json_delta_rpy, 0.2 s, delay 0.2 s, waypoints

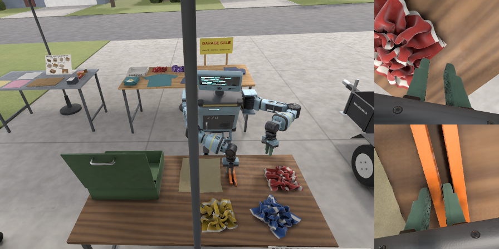R 526 61 30, 0 0 -100, -1 100 0, 19. L 482 329 170, 14 1 -99, -86 -50 -12, 22. Base. Camera 1727 -137 1265, -83 -7 -56, -5 100 -5

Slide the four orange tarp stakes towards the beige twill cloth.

{"right": {"position": {"x": -0.1, "y": 0.0, "z": 12.6}, "rotation": {"roll": 0.0, "pitch": -0.1, "yaw": 0.0}}, "left": {"position": {"x": -0.2, "y": -0.3, "z": 0.0}, "rotation": {"roll": 0.1, "pitch": -0.1, "yaw": 0.1}}, "base": {"forward": 0.0, "left": -0.1, "turn_left": 0.0}}
